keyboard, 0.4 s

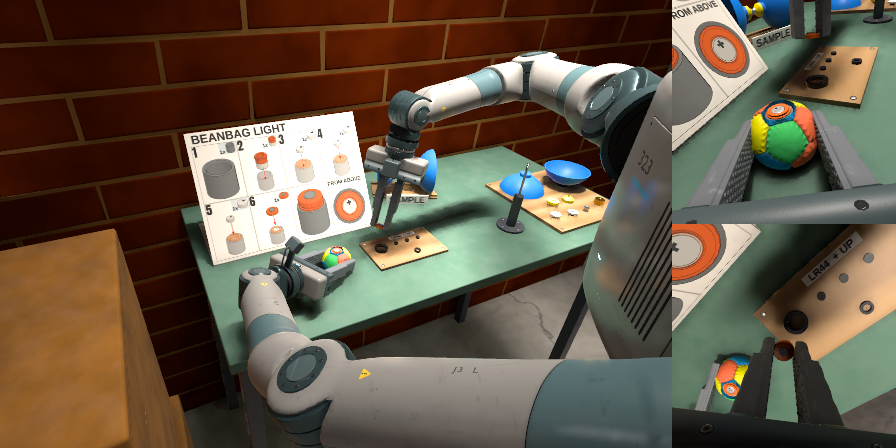R 115 530 823, -17 98 -12, 89 10 -44, 20. L 17 596 766, 56 31 77, 81 0 -59, 56. Base. Camera 616, 1 55 84, 100 -2 0

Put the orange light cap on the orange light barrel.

R> a31 r1 s14 i3 q15 l2 x9 L> x2
